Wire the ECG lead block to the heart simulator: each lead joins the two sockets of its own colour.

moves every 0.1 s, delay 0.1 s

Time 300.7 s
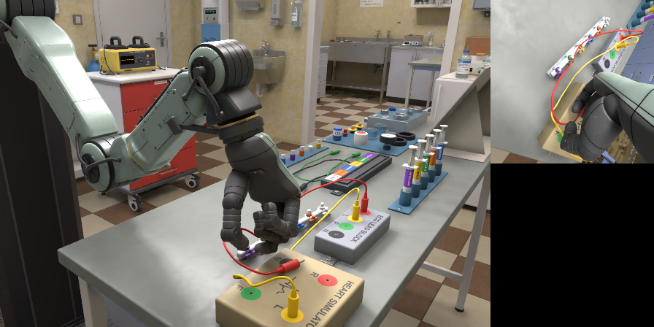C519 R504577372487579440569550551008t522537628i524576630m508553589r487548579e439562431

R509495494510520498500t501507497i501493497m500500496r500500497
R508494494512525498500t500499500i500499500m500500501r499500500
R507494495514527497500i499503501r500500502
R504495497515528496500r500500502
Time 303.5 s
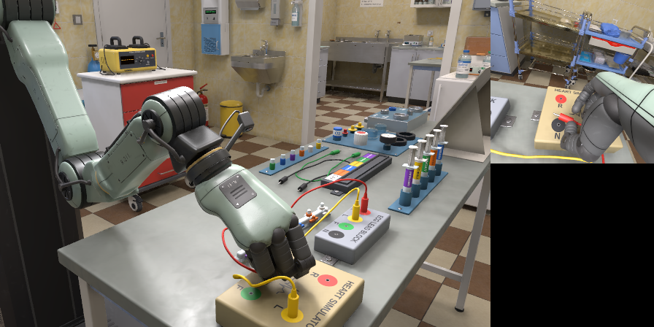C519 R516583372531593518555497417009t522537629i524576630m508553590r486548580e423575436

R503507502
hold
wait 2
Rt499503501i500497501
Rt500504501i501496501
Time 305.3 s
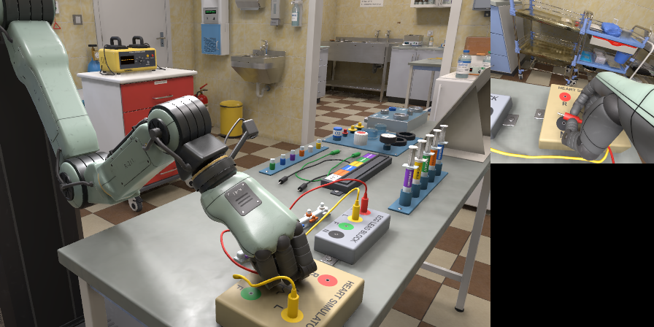C519 R516585373532593517555497416000t523542628i525567630m508553582r486548574e423575437

Rm500500496r500501497
R500500500499499500500
R501496500498497501500m500501497r500501497
R501490499496495501500t501509496i502491496
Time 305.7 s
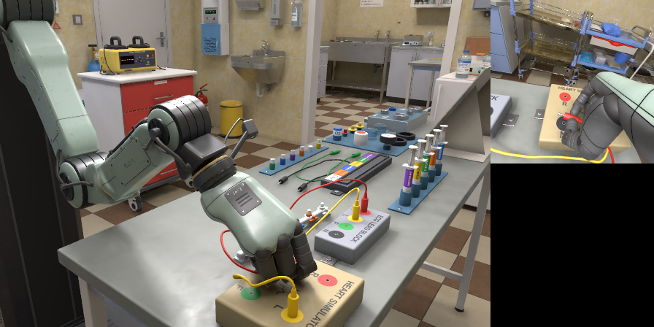C519 R516585373531594517556496417000t523542628i525567630m508553578r486550570e423575437

R501485499493491501500t501506498i501495498m500501498r500501498
R502484499490487501500t500504498i500496498r500502498
R504484499487484501500
R504486499485482501500t501505498
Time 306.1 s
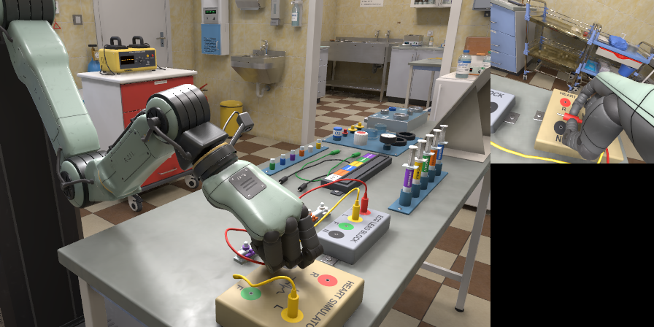C519 R517579372527596510568488428000t522542628i525567630m508554575r486552567e424574435

R504489499484482501500t501507497i501494497
R504491499483482501500t501508496i501493496
R504492499483481500500t501509496i501492496
R504494499483482500500t502510495i502491495
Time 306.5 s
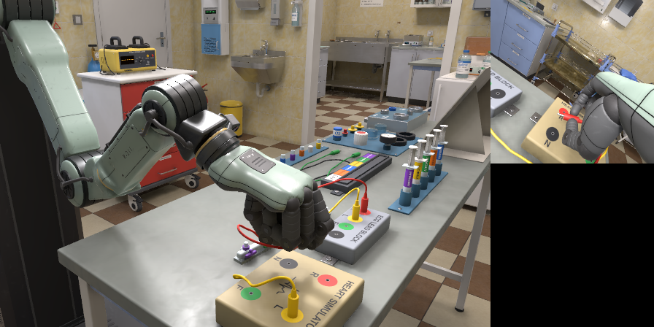C519 R519574371525596492585474455000t522542628i525567630m508554575r486552567e424573434

R504495499483482500500t502511495i502490495
R505496499483482499500
R505497499482482499500t501512495i502489495
R504497499482483499500i502489494
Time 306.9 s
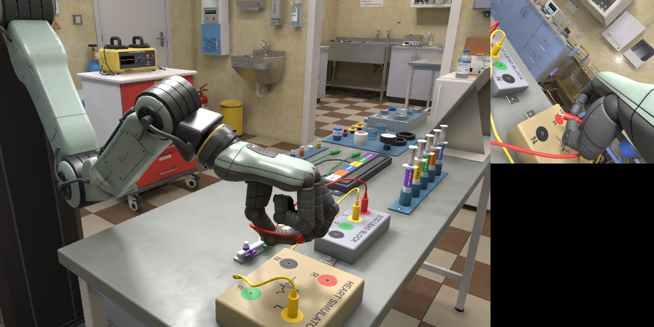C519 R521572370531592474593466489000t523542628i525567630m508554575r486552567e423574434

R504497499482483498500
R504498499481483498500
R504498499481484498500
R504498500481484498500
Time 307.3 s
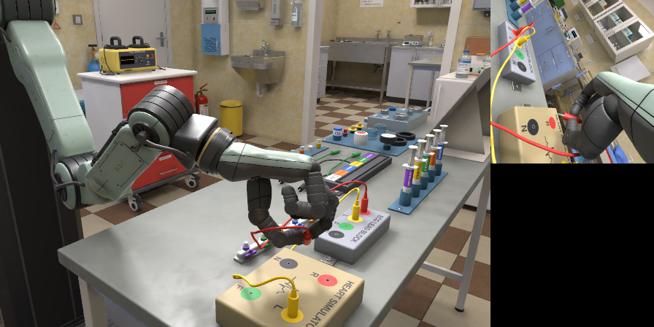C519 R524570369541581458591465523000t522542628i525567631m508554575r486552567e421575434

R504499500480484498500
R503500499480485497500
R503500499480485497500
R504501499480485497500
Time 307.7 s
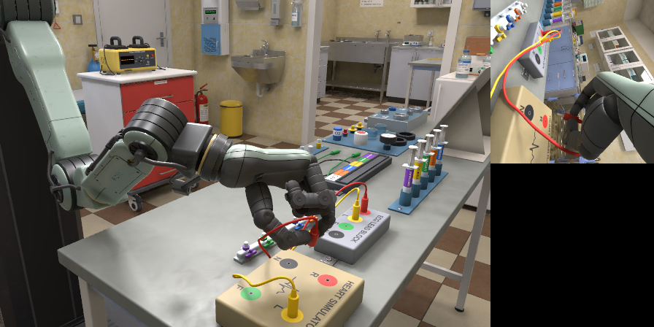C519 R526569368555565447581474553000t522542628i525567631m508554575r486552567e419576434

R505502499479485497500
R504503499480487497500
R504503499482488497500
R504505498485490497500
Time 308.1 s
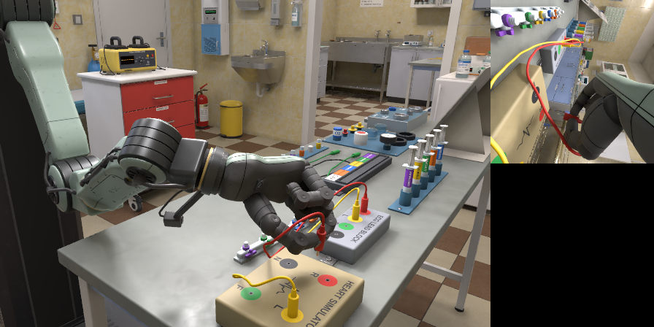C519 R528569368570545444566490574000t522542628i525567631m508554575r486552567e418576434

R505507497489493497500
R505509498493496499500t501509496i502491496
R504508498t500506498i501494498
R502505499
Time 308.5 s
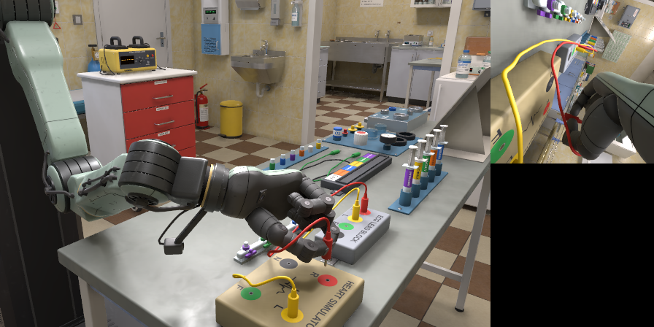C519 R531572367576534445559500581000t522542629i525567631m508554575r486552567e418576433

R501503500500500500500i501494497
R500501500t501507497
hold
hold
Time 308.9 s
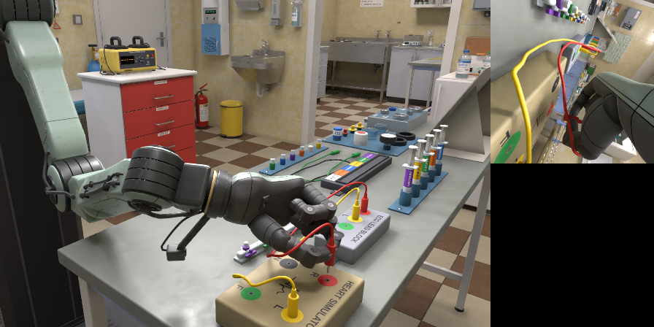C519 R531573366576534445559500581000t522542629i525567631m508554575r486552567e418576433

R500503500505500497500
R500507500510500494500
R499508500507500496500i501493497
R500507500
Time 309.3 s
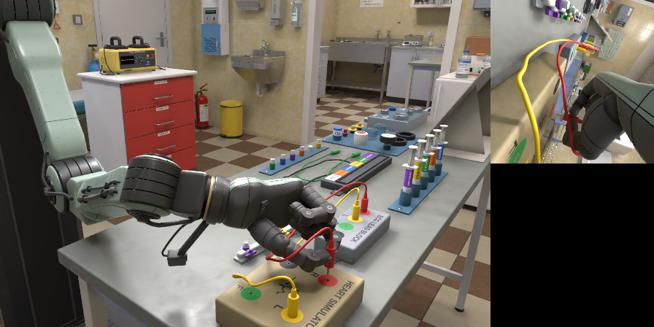C519 R531575367578535448558490581000t522542629i525567631m508554575r486552567e417576433

R500506501
R500505501
R500503500
hold
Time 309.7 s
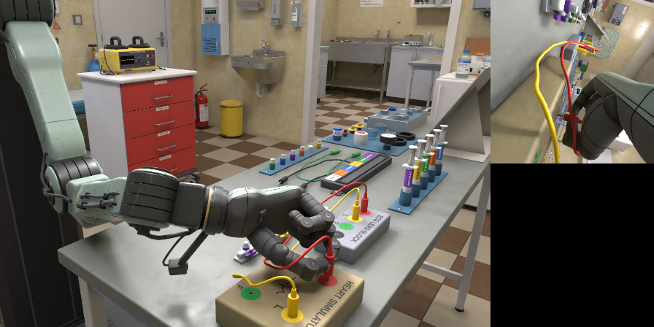C519 R531577367578535448558490580000t522542629i525567631m508554575r486552567e416577434

hold
R500502500
R500503500
R500504500i501493496
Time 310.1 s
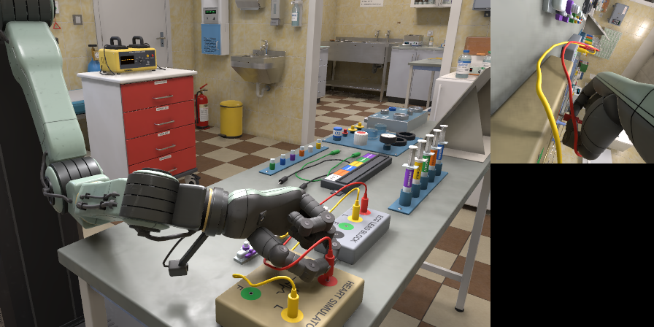C519 R531577367578535448558490580000t521542629i525567631m508554575r486552567e416577434

R501505499t501509496i501492495r500500501
R501505499t502510496i502491495
R501505499t502511495i502490494
R500505500t502512495i502488494
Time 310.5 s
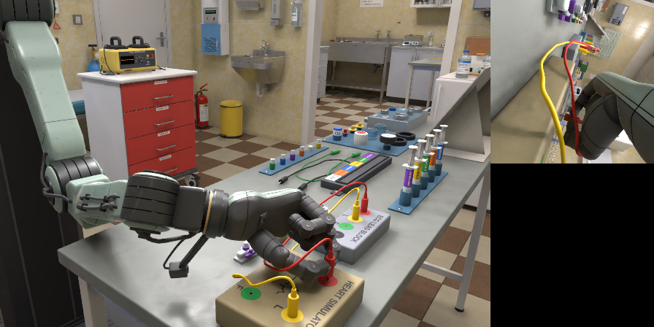C519 R531578367578535448558490580000t521542629i525567631m508554575r486552568e416577434

R500505500t503513494i502487493
hold
hold
Rt503516492i503484491
Rt504517491i504484490
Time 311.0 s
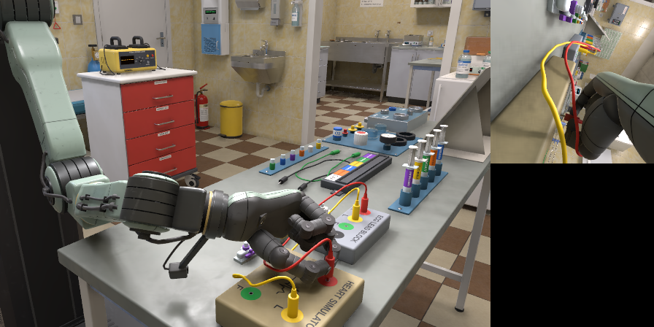C519 R531578367578535448558490580000t521543629i524567631m508554575r486552568e416577434

R500505500
R500504500i503483490
hold
R500505500
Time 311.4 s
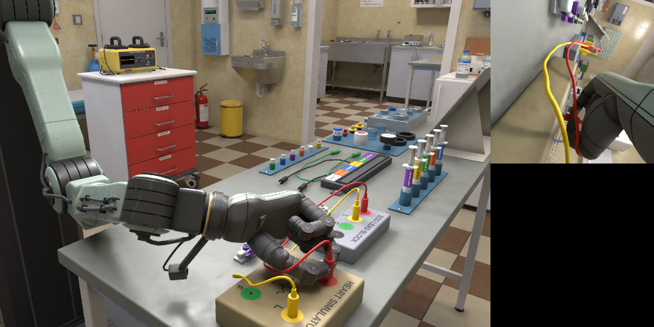C519 R531579367578535448558490581000t521543629i525567631m508554575r486552568e416577434

hold
R499505500501500500500
hold
hold
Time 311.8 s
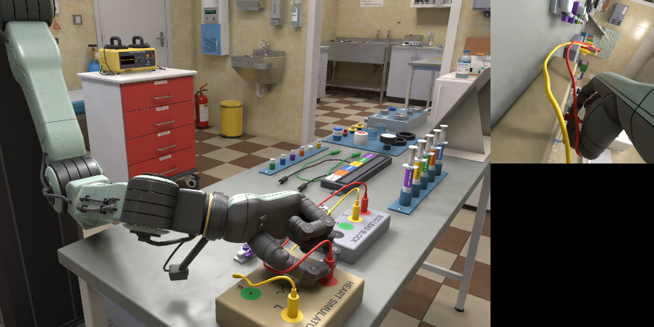C519 R531579367578535448558489580000t521543629i526567631m508554575r486552568e416577434

R500503500m500500501
R500502500t503512494i501489493m500499504r500498502
R500501500t502503498i500499497m500498509r500497508
R500499500t502497499i499507499m500499508r500498507
R501498499501501501500t501496500i499507500m500500507r500498508
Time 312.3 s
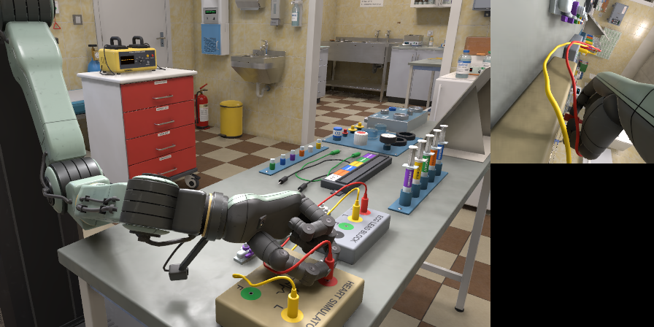C519 R531579367578535448558489580000t521542629i525568631m508552582r486549573e416577434

R502498499503503501500t500496500i498507500m499500506r500499506
R502498498504504501500i499502500
R502498498503503501500t500499500r500500501
R502498499502502501500m500500501
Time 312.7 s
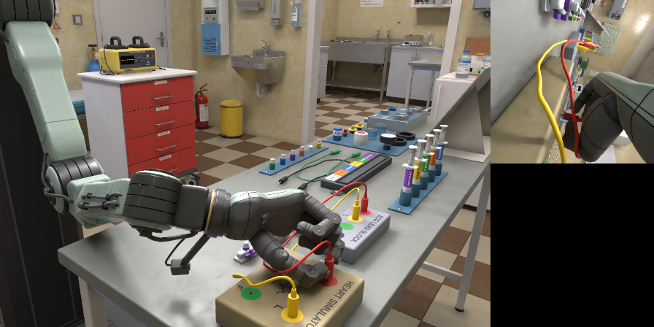C519 R532578366575539447562487577006t522538628i524575630m508552589r486548580e417577434

hold
hold
Rt500501500i500498500
Rt500504500i500495500
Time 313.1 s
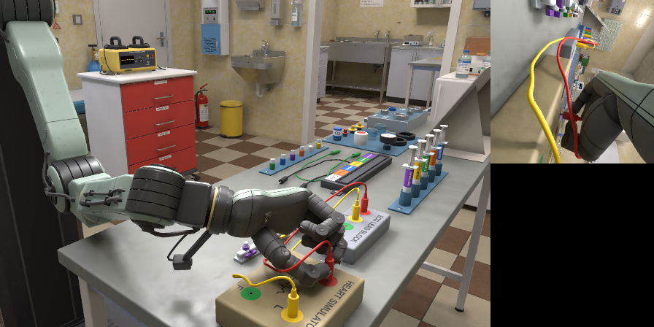C519 R532578366574540446563486576006t522538628i524574631m508552589r486548580e417576434

Rt500504500i501495500
Rt500503500i501495500
Rt500498500i500499500
Rt501509496i501490495m500500498r500500498
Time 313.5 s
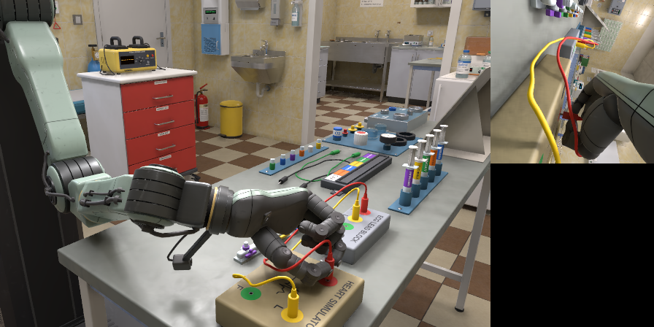C519 R532578366574540446563486576002t522541629i524570631m508552590r486548580e417576434

Rt503519489i504481488m500500496r500500496
Rt504526484i506476483
Rt504525485i505477484m500500496r500500496
Rm500500496r500500497
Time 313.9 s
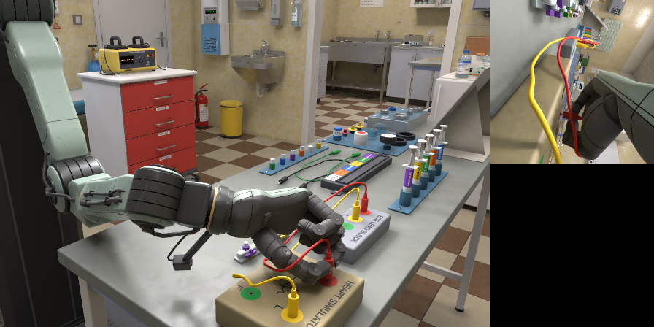C519 R532578366574540446563486576000t522543627i525568630m508552585r487548575e417576434

Rm500500496r500500497
Rm500500496r500501497
hold
R499500500i505476484m500500496r500501497
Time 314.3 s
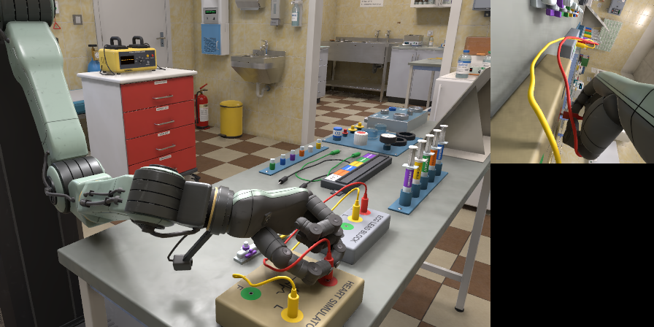C519 R532578366574540446563486576000t522544627i525568630m508552580r486549571e417576434

R499502500
R499503500t504525486m500501497r500501497
R499506499
R500508499
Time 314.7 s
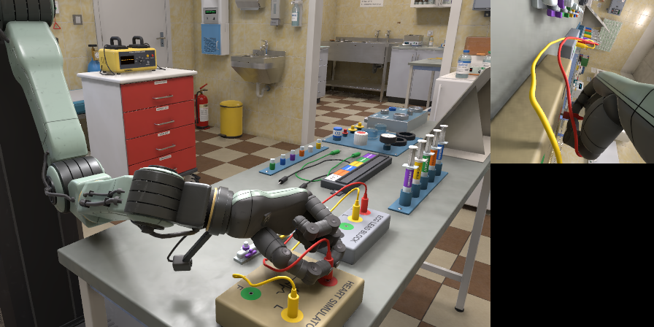C519 R532578366574540446563486576000t521544627i525568630m508553576r486550568e417577434

R500510499m500501500r500502499
R500512498
R499513498
R499512498
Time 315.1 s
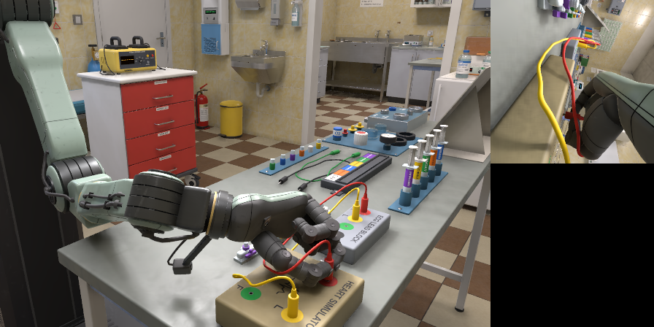C519 R532580366574540446563486576000t519545626i525568630m508554576r486552567e417577434

R500512498
R500510498
R499512499
R500513499
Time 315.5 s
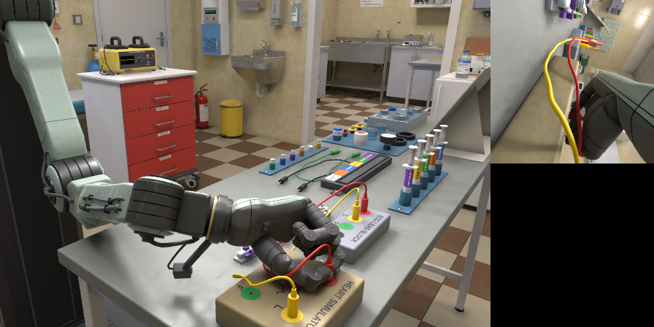C519 R532581365574539446563485576000t518545626i524569630m508554576r486552567e417577434

hold
R500513499
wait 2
R500509499
R500505500
R500502500
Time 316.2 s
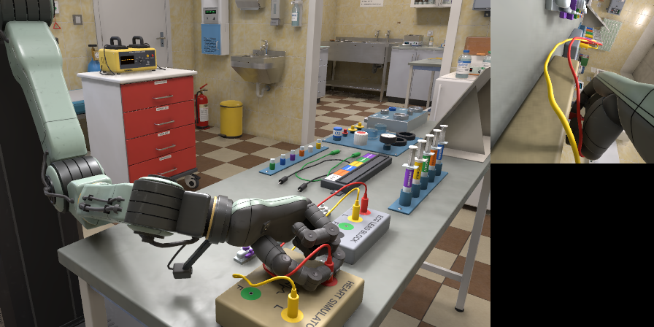C519 R532581365574540446563485576000t518545626i524568630m508554576r486552567e417577434

R500498500
R500497500
R500496501
R499497501
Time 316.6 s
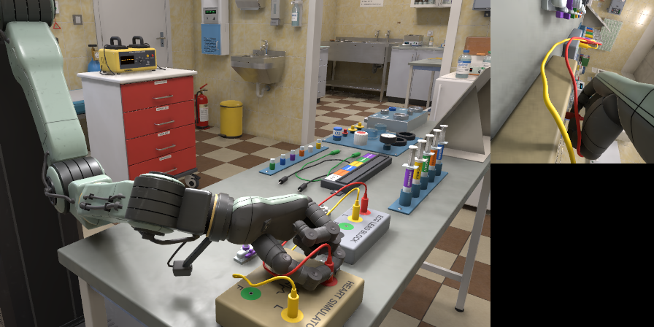C519 R532580365574541446563486576000t520544627i525568630m508554576r486552567e417577434

R499499500
hold
hold
hold
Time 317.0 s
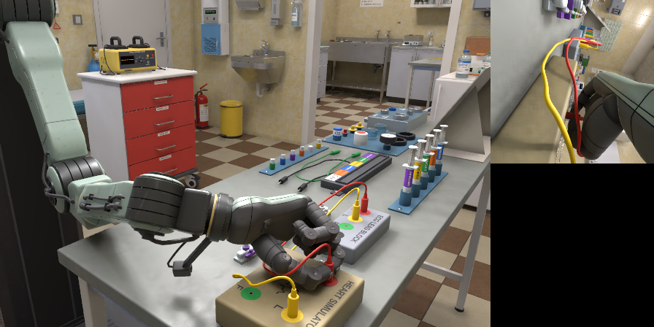C519 R532580365574540446563486576000t520544627i525568630m508554576r486552567e417577434

hold
R499498501
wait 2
Rt506521488i505478485m500500501r500499501
Rt504511495i502489493m500499506r500498505
Rt503497501i500503499m500499510r500497508
Rt502493502i499508500m500499510r500499506
Rt502492502i499508500r500499507
